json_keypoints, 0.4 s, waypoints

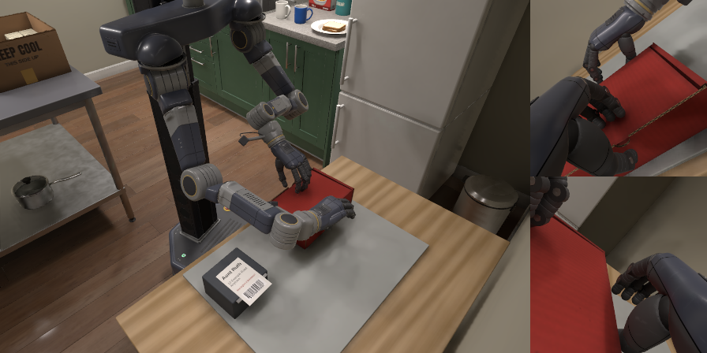R 608 -169 869, 21 50 -84, 26 80 55, 42, tips 15 18 124, 21 75 126, 4 75 126, -12 76 121, -28 77 109. L 445 -128 888, 24 -12 -96, -93 26 -27, 44, tips 15 -18 124, 21 -75 125, 4 -79 125, -12 -75 122, -27 -77 109. Base. Camera 793 -863 1618, -39 65 -65, 86 51 -1
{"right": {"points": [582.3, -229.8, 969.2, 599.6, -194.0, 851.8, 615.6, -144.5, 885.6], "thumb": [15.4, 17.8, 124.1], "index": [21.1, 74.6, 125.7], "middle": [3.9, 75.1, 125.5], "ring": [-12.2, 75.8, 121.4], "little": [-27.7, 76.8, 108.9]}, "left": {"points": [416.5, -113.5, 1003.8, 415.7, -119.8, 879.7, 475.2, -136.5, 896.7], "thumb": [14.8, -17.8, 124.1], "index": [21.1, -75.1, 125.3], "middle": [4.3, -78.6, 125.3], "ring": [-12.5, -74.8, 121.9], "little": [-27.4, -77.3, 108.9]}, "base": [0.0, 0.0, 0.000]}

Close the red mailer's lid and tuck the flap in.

{"right": {"points": [590.4, -261.2, 1023.2, 607.9, -221.5, 908.6, 621.2, -181.3, 935.5], "thumb": [15.0, 24.1, 124.0], "index": [21.1, 69.5, 125.2], "middle": [3.9, 71.0, 125.0], "ring": [-12.2, 72.3, 121.3], "little": [-27.7, 74.0, 108.9]}, "left": {"points": [417.8, -85.9, 1034.4, 426.6, -96.0, 912.5, 471.7, -112.2, 927.5], "thumb": [14.8, -23.0, 124.1], "index": [21.1, -66.8, 125.3], "middle": [4.3, -69.3, 125.1], "ring": [-12.5, -65.4, 121.9], "little": [-27.4, -68.6, 108.9]}, "base": [-0.1, -0.1, 0.000]}
